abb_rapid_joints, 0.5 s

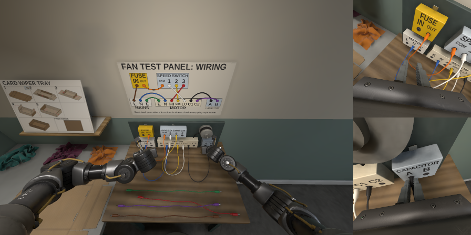R joints 26 23 -45 85 -3 -55 -128, 646 -213 928, 71 0 -71, -1 -100 -1, 10. L joints 49 31 -89 118 27 -103 -105, 530 179 1052, 67 25 -70, 34 -94 -1, 21. Torso joints 936. Base. Head 0 40. Camera 136 0 1642, 77 0 -64, 0 -100 0
T_ROB_R: MoveAbsJ [25.7,23.0,-44.6,84.6,-2.8,-55.1,-128.0], vmax, fine, tool0;
T_ROB_R: g_MoveTo 10.2;
T_ROB_L: MoveAbsJ [49.2,30.6,-88.9,117.5,26.8,-102.8,-104.7], vmax, fine, tool0;
T_ROB_L: g_MoveTo 21.5;
Set_torso [936.2];
Set_base [0.0,0.0,0.0];
Set_head [0.0,40.0];

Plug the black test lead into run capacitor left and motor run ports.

T_ROB_R: MoveAbsJ [25.5,23.1,-44.5,85.0,-3.0,-55.4,-127.9], vmax, fine, tool0;
T_ROB_R: g_MoveTo 21.2;
T_ROB_L: MoveAbsJ [49.2,30.6,-88.9,117.5,26.9,-102.7,-104.8], vmax, fine, tool0;
Set_base [-0.1,0.0,0.0];
